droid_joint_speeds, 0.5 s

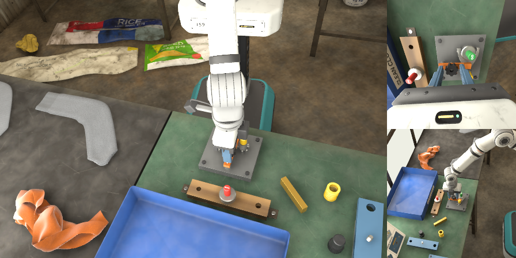R joints -13 47 89 0 44 -73, 647 134 65, 0 0 -100, -100 7 0, 40. Torso joints 531. Camera 1109 231 792, -56 -22 -80, -22 97 -12

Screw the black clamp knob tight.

[0.00, 0.00, 0.00, 0.00, 0.00, -2.17, 0.64, 0.000]
